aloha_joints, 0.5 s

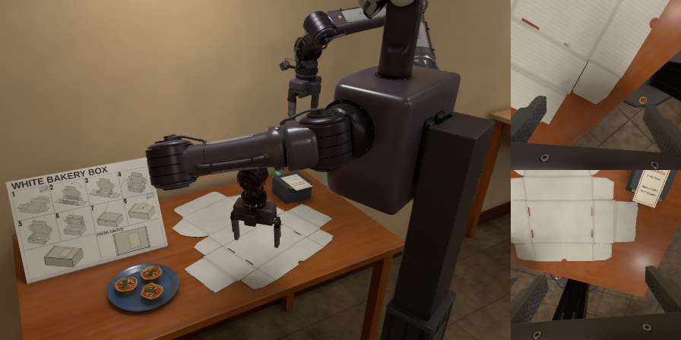R joints 143 42 -123 120 -75 35 160, 406 -177 422, 0 1 -100, 3 -100 -1, 110. L joints 77 45 -104 123 -70 -18 96, 329 119 148, -1 -10 -99, -93 -37 5, 110. Torso joints 856. Base. Camera -337 901 876, 59 -68 -44, -75 -66 2
[1.347, 0.782, -1.811, 2.139, -1.213, -0.316, 1.680, 1.00, 2.497, 0.726, -2.143, 2.098, -1.317, 0.617, 2.798, 1.00, 0.856, 0.000, 0.000, 0.000]

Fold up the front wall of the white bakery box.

[1.346, 0.782, -1.811, 2.138, -1.212, -0.317, 1.679, 1.00, 2.287, 0.797, -2.030, 2.103, -1.310, 0.503, 2.599, 1.00, 0.856, 0.000, 0.000, 0.000]
